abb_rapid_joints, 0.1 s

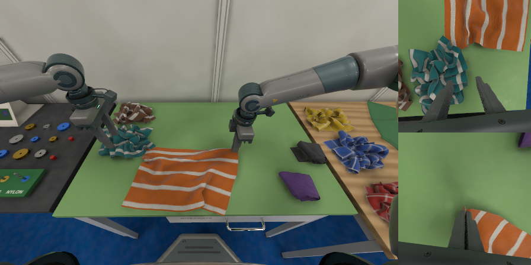R joints 106 34 -119 121 -89 66 -7, 504 -153 850, 0 0 -100, -100 -1 0, 3. L joints 100 63 -96 125 95 -90 -24, 486 331 937, 1 1 -100, -100 -9 -1, 51. Torso joints 644. Base. Head 0 48. Camera 134 1 1367, 67 0 -75, 0 -100 0
T_ROB_R: MoveAbsJ [105.6,34.3,-118.7,121.1,-89.0,66.5,-7.0], vmax, fine, tool0;
T_ROB_R: g_MoveTo 2.6;
T_ROB_L: MoveAbsJ [100.4,63.1,-96.3,124.6,94.8,-89.9,-23.9], vmax, fine, tool0;
T_ROB_L: g_MoveTo 50.9;
Set_torso [643.8];
Set_base [0.0,0.0,0.0];
Set_head [0.1,48.0];

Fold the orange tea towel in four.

T_ROB_R: MoveAbsJ [105.7,36.4,-119.2,120.8,-89.3,66.7,-9.4], vmax, fine, tool0;
T_ROB_R: g_MoveTo 1.6;
T_ROB_L: MoveAbsJ [99.3,59.4,-96.3,125.5,93.7,-88.6,-23.9], vmax, fine, tool0;
Set_base [0.0,0.2,0.0];
